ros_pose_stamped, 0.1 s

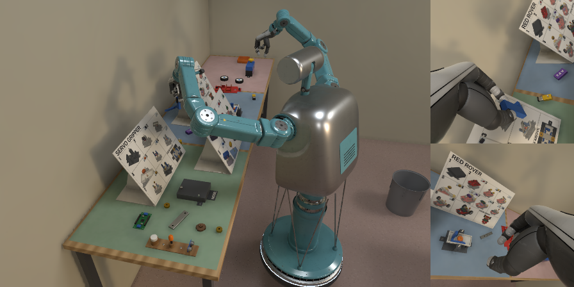R 516 -242 425, 0 -1 -100, 100 1 0, 15, tips 15 26 124, 15 67 125, 6 44 74. L 599 320 342, 0 0 -100, -99 16 0, 6, tips 15 -31 124, 16 -59 125, 6 -44 65. Base. Camera -443 1213 996, 56 -61 -56, -75 -66 -2
right_pose: {position: {x: 0.5156, y: -0.2422, z: 0.4248}, orientation: {x: 0.705, y: 0.709, z: -0.002, w: 0.002}}
right_gripper: {position: 0.0147}
right_thumb: {thumb_x: 0.0150, thumb_y: 0.0259, thumb_z: 0.1244}
right_index: {index_x: 0.0155, index_y: 0.0674, index_z: 0.1250}
right_middle: {middle_x: 0.0058, middle_y: 0.0438, middle_z: 0.0738}
left_pose: {position: {x: 0.5992, y: 0.3204, z: 0.3417}, orientation: {x: -0.647, y: 0.763, z: -0.001, w: 0.000}}
left_gripper: {position: 0.0059}
left_thumb: {thumb_x: 0.0152, thumb_y: -0.0307, thumb_z: 0.1243}
left_index: {index_x: 0.0157, index_y: -0.0595, index_z: 0.1250}
left_middle: {middle_x: 0.0065, middle_y: -0.0437, middle_z: 0.0647}
base: {forward: 0.0000, left: 0.0000, turn_left: 0.000}

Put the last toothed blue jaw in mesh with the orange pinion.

right_pose: {position: {x: 0.5166, y: -0.2477, z: 0.4232}, orientation: {x: 0.706, y: 0.708, z: -0.001, w: 0.000}}
right_gripper: {position: 0.0145}
right_thumb: {thumb_x: 0.0151, thumb_y: 0.0260, thumb_z: 0.1244}
right_index: {index_x: 0.0153, index_y: 0.0672, index_z: 0.1250}
right_middle: {middle_x: 0.0057, middle_y: 0.0439, middle_z: 0.0740}
left_pose: {position: {x: 0.6001, y: 0.3151, z: 0.3428}, orientation: {x: -0.646, y: 0.763, z: 0.001, w: 0.001}}
left_gripper: {position: 0.0000}
left_thumb: {thumb_x: 0.0160, thumb_y: -0.0375, thumb_z: 0.1227}
left_index: {index_x: 0.0163, index_y: -0.0536, index_z: 0.1232}
left_middle: {middle_x: 0.0064, middle_y: -0.0437, middle_z: 0.0645}
base: {forward: 0.0090, left: -0.0321, turn_left: -0.033}
